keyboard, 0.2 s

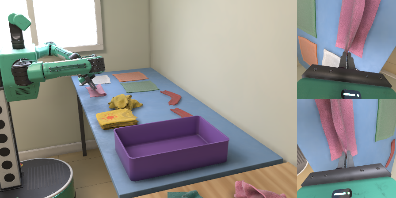R -397 683 2123, 48 86 17, 82 -50 28, 4. L -462 683 2316, 47 87 17, -82 50 -29, 3. Base. Camera 740, -1 34 94, 100 2 0

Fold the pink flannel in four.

R> a8 f12 s3 i1 l2 x4 L> a9 f12 s3 i1 l2 x3
